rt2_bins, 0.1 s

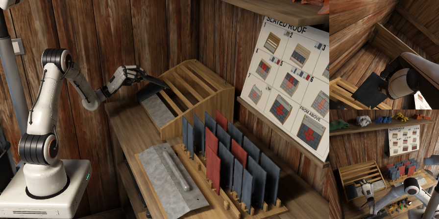R 364 656 226, 89 40 -21, 20 8 98, 0, tips 21 57 176, 34 79 178, 8 78 179, -15 61 80, -31 59 72. Base. Camera 647 -1070 928, -9 88 -46, 100 8 -4

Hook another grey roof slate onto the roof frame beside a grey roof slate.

0 130 128 123 128 127 128 255 128 128 128 128 128 128 128 128 128 128 128 128 128 128 128 128 128 128
